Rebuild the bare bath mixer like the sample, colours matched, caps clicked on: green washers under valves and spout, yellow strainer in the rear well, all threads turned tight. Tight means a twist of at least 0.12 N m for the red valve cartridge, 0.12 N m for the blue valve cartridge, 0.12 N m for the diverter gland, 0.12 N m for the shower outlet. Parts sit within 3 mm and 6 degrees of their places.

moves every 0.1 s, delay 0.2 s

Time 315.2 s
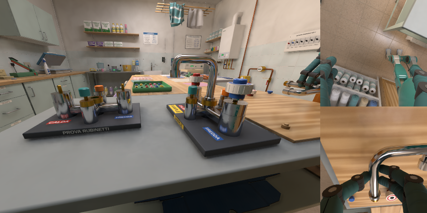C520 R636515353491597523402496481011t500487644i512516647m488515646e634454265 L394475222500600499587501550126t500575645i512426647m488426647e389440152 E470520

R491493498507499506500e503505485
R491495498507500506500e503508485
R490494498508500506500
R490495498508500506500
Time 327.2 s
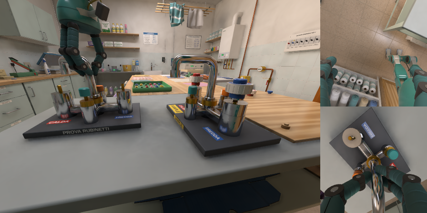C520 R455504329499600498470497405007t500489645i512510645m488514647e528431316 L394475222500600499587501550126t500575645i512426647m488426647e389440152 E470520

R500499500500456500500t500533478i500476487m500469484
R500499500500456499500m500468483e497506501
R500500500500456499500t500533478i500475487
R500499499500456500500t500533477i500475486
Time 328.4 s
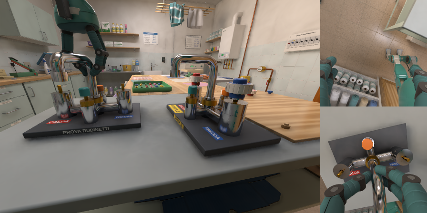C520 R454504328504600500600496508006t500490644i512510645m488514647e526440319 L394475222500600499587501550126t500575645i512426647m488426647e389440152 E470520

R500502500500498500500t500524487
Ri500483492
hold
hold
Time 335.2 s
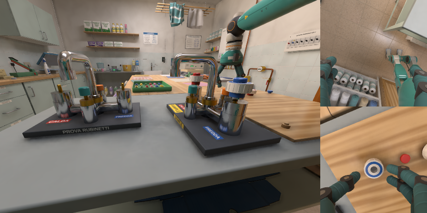C520 R581523386504600499599496488047t500467645i512531646m488531647e599451315 L394475222500600499587501550126t500575645i512426647m488426647e389440152 E470520

R500511500
hold
hold
R500500500
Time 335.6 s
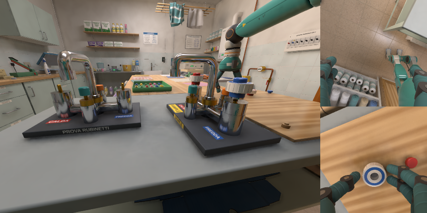C520 R581529386504600499599496488047t500467645i512531646m488531647e598453316 L394475222500600499587501550126t500575645i512426647m488426647e389440152 E470520

hold
Rt500504500i500496500m500496500
Rm500495500
Rt500504500i500495500m500495500
Rt500504500i500496500m500495500
Rt500504500i500496500m500495500
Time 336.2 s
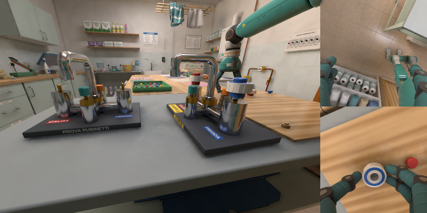C520 R581529386504600500599496488040t500471645i512528646m488528647e598454316 L394475222500600499587501550126t500575645i512426647m488426647e389440152 E470520

Rt500504500i500496500m500495500
Rt500501500i500499500m500499500
Rt500517495i500488497m500487496
Rt500533485i500475491m500475490
Rt500542475i500466484m500466484
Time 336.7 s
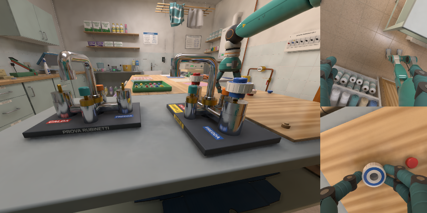C520 R581529386504600500599496488035t500473646i512525647m488524647e598453316 L394475222500600499587501550126t500575645i512426647m488426647e389440152 E470520

R500499500
R499493500t500541476i500464483m500465483
R498486499t500540477
R492479495
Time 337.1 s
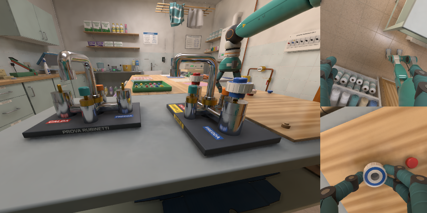C520 R581529386504600499599496488030t500477644i512524646m488523646e598453316 L394475222500600499587501550126t500575645i512426647m488426647e389440152 E470520

R483473490
R468473483e503485493
R456475477500501500500e500484495
R451478473500502500500
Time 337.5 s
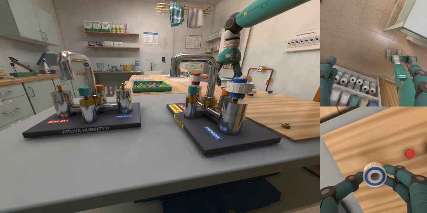C520 R575519383504600500599496488030t500477644i512524646m488523646e600450314 L394475222500600499587501550126t500575645i512426647m488426647e388440152 E470520

R450480472499503500500
R449480472499503500500
R449480473500503500500
R449480473500503501500
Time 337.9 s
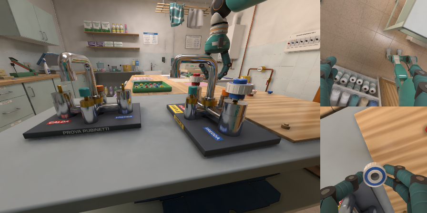C520 R554510371504600500599496485030t500477644i512524646m488523646e599445313 L394475222500600499587501550126t500575645i512426647m488426647e389440152 E470520

R449480472499503501500
R449481472499503500500e474488509
R449483472499503500500e473488508
R448491471500503501500e469490509
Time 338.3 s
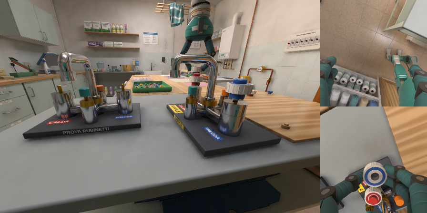C520 R531501359504600500598496481030t500477644i512524646m488523646e592442316 L394475222500600499587501550126t500575645i512426647m488426647e389440152 E470520

R447500471500503500500
R446503471499503500500
R446505471499503501500
R447506471500503501500
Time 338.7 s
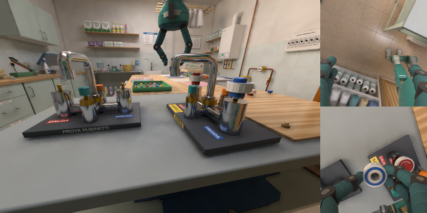C520 R508498347504600500597496476030t500477644i512524646m488523646e578437320 L394475222500600499587501550126t500575645i512426647m488426647e388440152 E470520

R448506471500503500500e455496503
R451505474500503501500e456496500
R456504477500502501500e460497498
R466505481499502500500
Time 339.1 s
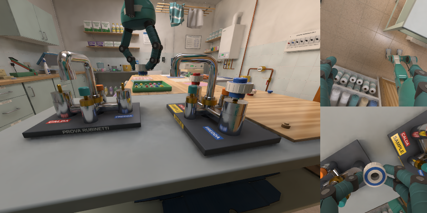C520 R485500334504600500596496472030t500477644i512524646m488523646e559436323 L394475222500600499587501550126t500575645i512426647m488426647e389440152 E470520

R476503486500502500500
R487501493500501501500
hold
hold
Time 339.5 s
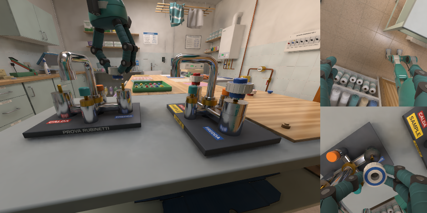C520 R472502326504600499595496469030t500477644i512524646m488523646e545436322 L394475222500600499587501550126t500575645i512426647m488426647e389440152 E470520

hold
R503503508500500499500
R506505516500500498500
R505506514500500498500
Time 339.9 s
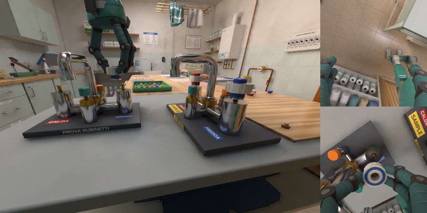C520 R472502327504600499595496469030t500477644i512524646m488523646e544436322 L394475222500600499587501550126t500575645i512426647m488426647e389440152 E470520

R503506508
R501505503
R500505501501500500500
R500507500
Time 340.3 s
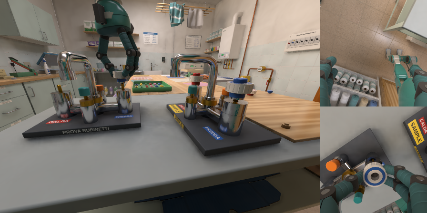C520 R473505332506600499595494469030t500477644i512524646m488523646e544438323 L394475222500600499587501550126t500575645i512426647m488426647e389440152 E470520

R500508500
R500507500t500539478i500463482
R500505500
hold
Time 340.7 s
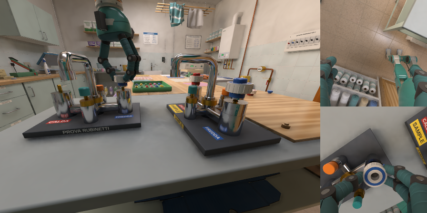C520 R473508332506600500595494469030t500477644i512524646m488523646e544439324 L394475222500600499587501550126t500575645i512426647m488426647e389440152 E470520

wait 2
R500504500
R500506500
R500509500
R500512500
R501514500
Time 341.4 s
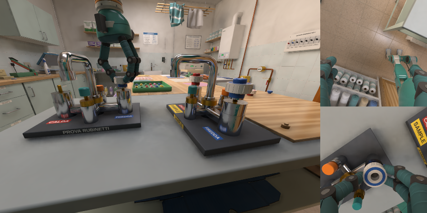C520 R473509332506600500595495469030t500477644i512524646m488523646e544440324 L394475222500600499587501550126t500575645i512426647m488426647e389440152 E470520

R501514500t500540476i500465484m500466484
hold
hold
R501510500
R501506500
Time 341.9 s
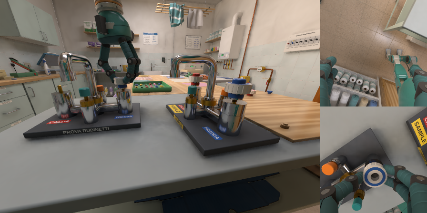C520 R473509332505600500595495469030t500477644i512524646m488523646e544440324 L394475222500600499587501550126t500575645i512426647m488426647e388440152 E470520

R501503500
R501500500
R501499500
R500498500
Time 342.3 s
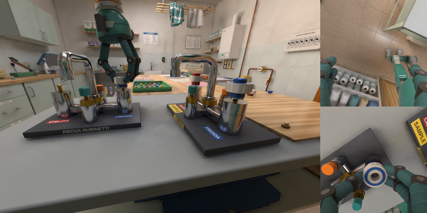C520 R473509332506600500595494469030t500477644i512524646m488523646e544440324 L394475222500600499587501550126t500575645i512426647m488426647e389440152 E470520

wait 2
Rt500522491i500481494m500481494
Rt500500499i500499500m500499500
Rt500499500i500501500m500501500
Rt500498500i500503500m500502500
Rt500498500i500503500m500503500
Rt500496500i500505500m500505500
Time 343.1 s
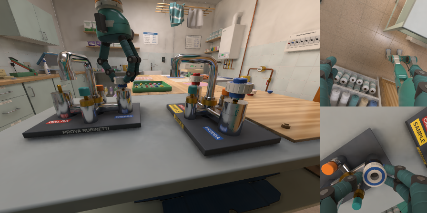C520 R474508332506600500595494469034t500474644i512526647m488525646e544440324 L394475222500600499587501550126t500575645i512426647m488426647e389440152 E470520

Rt500495501m500506500
Rm500504500
hold
hold
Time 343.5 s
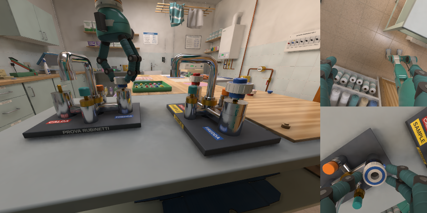C520 R473508332506600500595495469043t500470644i512530647m488529647e544439324 L394475222500600499587501550126t500575645i512426647m488426647e389440152 E470520

R501495500
R502485500499500502500
R508475500t500499500
R521469501500498501500
R535467502500496500500
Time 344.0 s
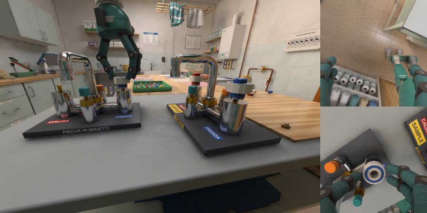C520 R474505332504600499595496469046t500468645i512531647m488531647e545438323 L394475222500600499587501550126t500575645i512426647m488426647e389440152 E470520

R549470502500496500500e547486494
R557473502500495500500e553488491
R560474503500495500500e556493488
R561477503500495499500e553498486
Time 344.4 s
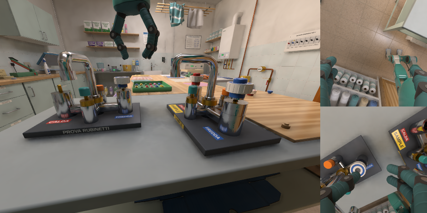C520 R488492333503600500596497473047t500468645i512531647m488531647e560433322 L394475222500600499587501550126t500575645i512426647m488426647e389440152 E470520

R562483503499495499500e553503483
R562491503499494499500
R563502503500494499500
R563509503501495499500
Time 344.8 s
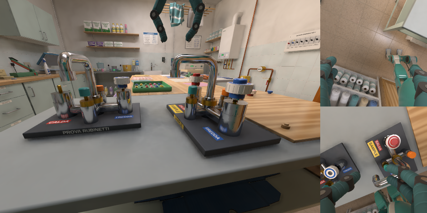C520 R515482334503600500598497481047t500468645i512531647m488531647e585431315 L394475222500600499587501550126t500575645i512426647m488426647e389440152 E470520

R563513503500495499500
R564514503500495499500
R563513503500495499500
R563513503500495499500
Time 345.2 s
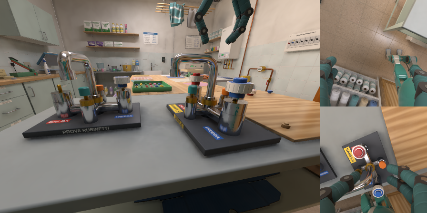C520 R542484335503600500599497489047t500468645i512531647m488531647e607438304 L394475222500600499587501550126t500575645i512426647m488426647e389440152 E470520

R563514503500495499500
R563514503500495500500e526516463
R563513503500495500500e521516466
R563513503500495499500e517514468
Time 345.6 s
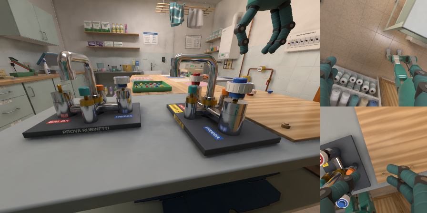C520 R570490336504600500600496497047t500468645i512531647m488531647e623446288 L394475222500600499587501550126t500575645i512426647m488426647e389440152 E470520

R563514503500494499500e513511471
R563514503500494499500e510509474
R564513503500495499500e508507478
R563513503500495499500e506507482
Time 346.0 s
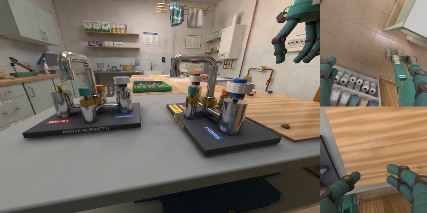C520 R598496337503600500600497505047t500468645i512531647m488531647e632452273 L394475222500600499587501550126t500575645i512426647m488426647e389440152 E470520

R563513503501494499500
R563514503501494499500
R563513503500495499500e500502499
R561513503500495499500e499502505
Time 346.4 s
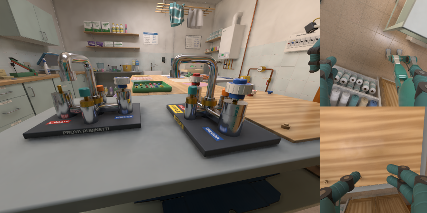C520 R626503339503600500599497513047t500468645i512531647m488531647e634455265 L394475222500600499587501550126t500575645i512426647m488426647e389440152 E470520

R558513504501494499500e498501510
R550510504501495499500e497499513
R540508503500496499500e496500515
R526505502500497499500
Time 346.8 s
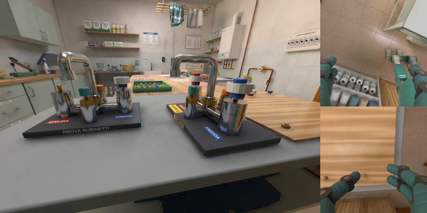C520 R653508340503600501598497520047t500468645i512531647m488531647e634455267 L394475222500600499587501550126t500575645i512426647m488426647e389440152 E470520

R511502501
hold
hold
hold
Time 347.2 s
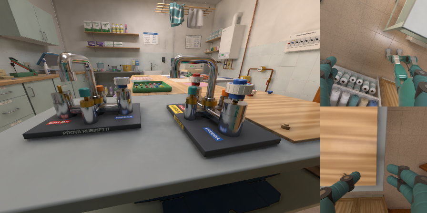C520 R665511340503600501597496524047t500468645i512531647m488531647e633455272 L394475222500600499587501550126t500575645i512426647m488426647e389440152 E470520

B499499504
B498497515
B495494531
B493491546
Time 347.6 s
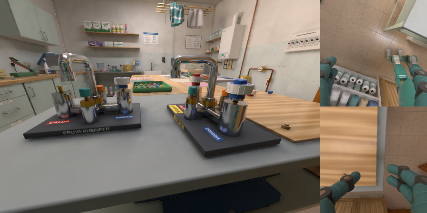C520 R665511340504600501597496524047t500468645i512531647m488531647e633455271 L394475222500600499587501550126t500575645i512426647m488426647e389440152 E470520

R501501500 B491488558
B490487565
B490487568
B490487566
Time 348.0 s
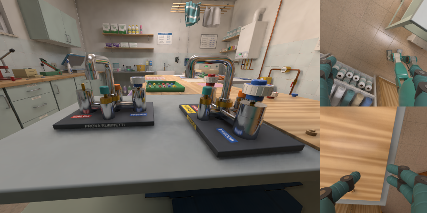C520 R665511340504600501597496524047t500468645i512531647m488531647e633455271 L394475222500600499587501550126t500575645i512426647m488426647e389440152 E470520

B491488560
B493490550
B495493538
B497496522
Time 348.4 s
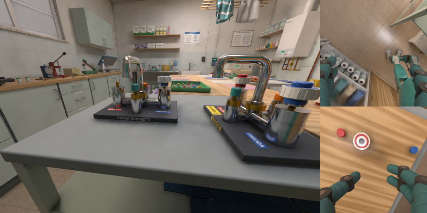C520 R665511340504600501597496524047t500468645i512531647m488531647e633455272 L394475222500600499587501550126t500575645i512426647m488426647e389440152 E470520

hold
hold
hold
hold
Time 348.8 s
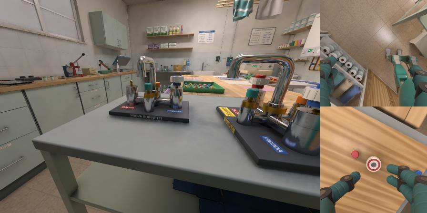C520 R665511340504600501597496524047t500468645i512531647m488531647e632455271 L394475222500600499587501550126t500575645i512426647m488426647e389440152 E470520

hold
E495500
E475500
E451500
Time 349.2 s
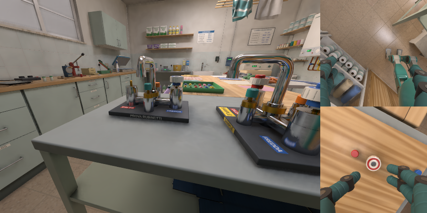C520 R665511341504600501597496524047t500468645i512531647m488531647e633455272 L394475222500600499587501550126t500575645i512426647m488426647e389440151 E470520

E437500
E445500
hold
hold
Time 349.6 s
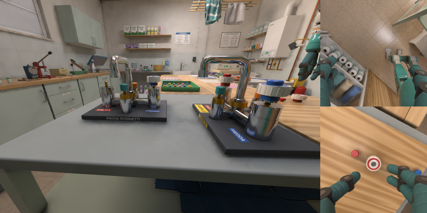C520 R640511370504600502590496543047t500468645i512531647m488531647e622455296 L397475201500600499575501566126t500575645i512426647m488426647e406440131 E459520

hold
hold
hold
hold
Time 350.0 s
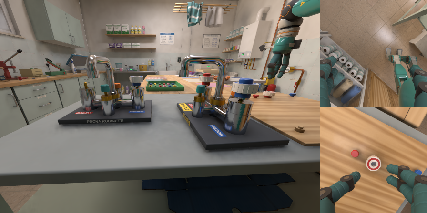C520 R628511381504600502587496550047t500468645i512531647m488531647e615455306 L399475193500600499569501572126t500575645i512426647m488426647e414440124 E454520

hold
R501508499
R501517499
R502522499
R502523499
R501515499
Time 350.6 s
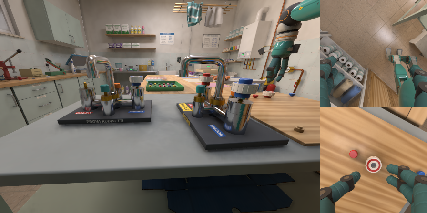C520 R628516381504600502587496550047t500468645i512531647m488531647e616456306 L399475193500600499569501572126t500575645i512426647m488426647e414440124 E454520

hold
hold
hold
R500506500
R500512500
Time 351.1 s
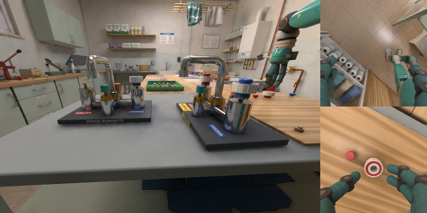C520 R628521381504600502587496550047t500468645i512531647m488531647e616457306 L399475193500600499569501572126t500575645i512426647m488426647e414440124 E454520

R500515501
R500516501e499506502
R500513500e500507501
R500509499
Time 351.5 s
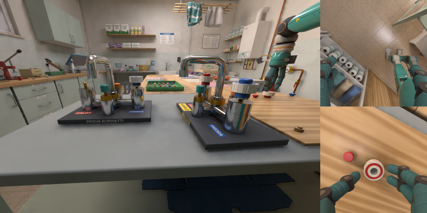C520 R628525381504600502587496550047t500468645i512531647m488531647e616458306 L399475193500600499569501572126t500575645i512426647m488426647e414440124 E454520

R500504500
R500502500
hold
R500500500
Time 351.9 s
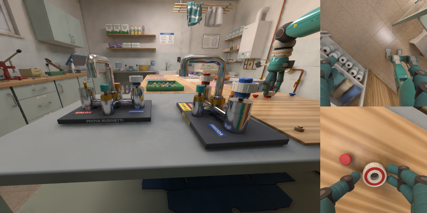C520 R628529381504600502587496550047t500468645i512531647m488531647e616460306 L399475193500600499569501572126t500575645i512426647m488426647e414440124 E454520

Rt500503500i500496500m500496500
Rt500504500i500495500m500495500
Rt500504500i500495500m500495500
Rt500504500i500495500m500495500
Rt500504500i500495500m500495500
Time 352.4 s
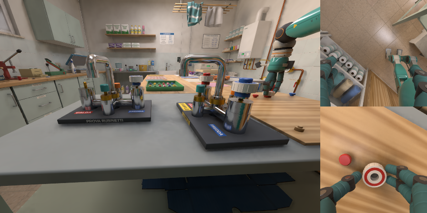C520 R628529381503600502587496550041t500470645i512528647m488528647e616460306 L399475193500600499569501572126t500575645i512426647m488426647e414440124 E454520

Rt500504500i500495500m500495500
Rt500501500i500499500m500499500
Rt500517494i500487496m500487496
Rt500533485i500475490m500475490
Rt500543475i500466484m500466484
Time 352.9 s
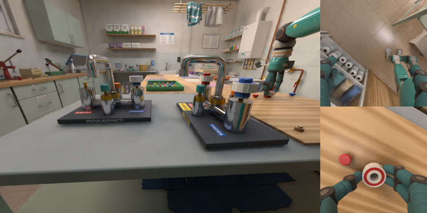C520 R628529381504600502587496550035t500472646i512524647m488525647e616460306 L399475193500600499569501572126t500575645i512426647m488426647e414440124 E454520

R500499500t500541476m500466484
R500493500t500536481i500470487m500468486
R499486500t500530486i500474490m500472489
R493477498t500529487i500475490m500473489
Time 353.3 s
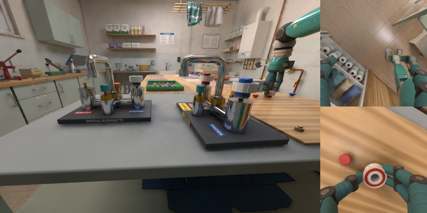C520 R628529381503600502587496550030t500476644i512523646m488524646e616460306 L399475193500600499569501572126t500575645i512426647m488426647e414440124 E454520

R483471495t500531486i500474490m500472489
R465472491t500535482i500470487m500468486e507496488
R449477487500499500500t500538479i500467485m500466484e507499488
R442481485500498500500t500540477i500466484m500464483e505498491
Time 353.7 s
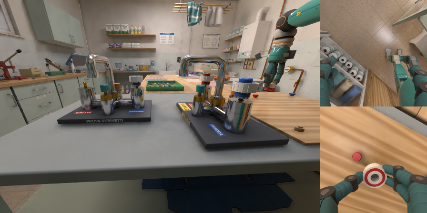C520 R623519379504600502587496550030t500476644i512523646m488524646e617457304 L399475193500600499569501572126t500575645i512426647m488426647e414440124 E454520

R441483484e501497498
R440483485499498501500e498497503
R439484485499498501500e495497508
R440483485499498501500e493495511
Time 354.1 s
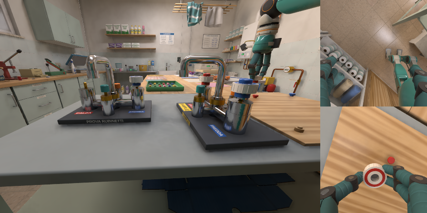C520 R598510373504600503585495552030t500476644i512522646m488524646e619456300 L399475193500600499569501572126t500575645i512426647m488426647e414440124 E454520

R440484484499498501500e490494515
R440484484500498501500e487493519
R440483485500498500500e483491522
R440483485499498500500e479488525
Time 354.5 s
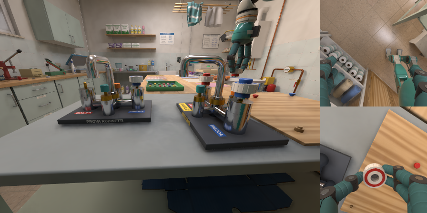C520 R572503366504600502584495555030t500476644i512522646m488524646e616454305 L399475193500600499569501572126t500575645i512426647m488426647e414440124 E454520

R440484484499498501500e475487526
R440484485500498501500e472485526
R441486484499498500500
R440486484499498501500
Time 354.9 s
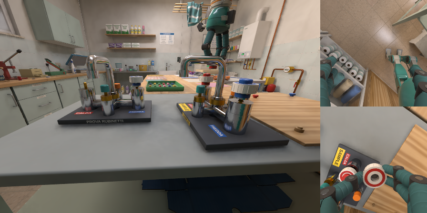C520 R545496359504600503582495557030t500476644i512522646m488524646e607449315 L399475193500600499569501572126t500575645i512426647m488426647e414440124 E454520

R440488484500498501500
R440488485500498501500
R439488485500498500500
R439488484500498500500e448480515
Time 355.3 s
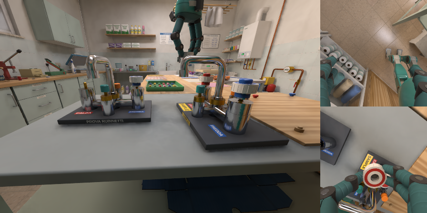C520 R519490352504600503580495560030t500476644i512522646m488524646e590442327 L399475193500600499569501572126t500575645i512426647m488426647e414440124 E454520

R440488484499498501500
R440487484500498501500
R440489484500498500500
R440489484500498501500
